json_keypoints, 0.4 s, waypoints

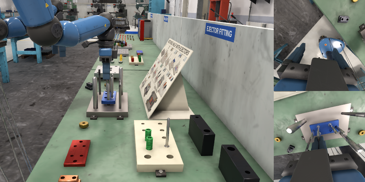R 490 -13 127, 0 0 -100, -57 -82 0, 7. L 417 335 182, 0 0 -100, 0 -100 0, 94. Base. Camera -37 -916 398, 58 76 -31, 80 -60 2
{"right": {"points": [489.7, -13.5, 246.6, 497.3, -2.6, 126.6, 482.1, -24.4, 126.6]}, "left": {"points": [417.0, 335.4, 301.9, 417.0, 278.4, 181.9, 417.0, 392.4, 181.9]}, "base": [0.0, 0.0, 0.000]}

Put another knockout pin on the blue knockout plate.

{"right": {"points": [489.6, -13.6, 238.6, 495.4, -5.3, 118.6, 484.0, -21.7, 118.6]}, "left": {"points": [417.1, 335.7, 301.7, 417.1, 278.7, 181.7, 417.1, 392.7, 181.7]}, "base": [0.5, 0.0, 0.001]}
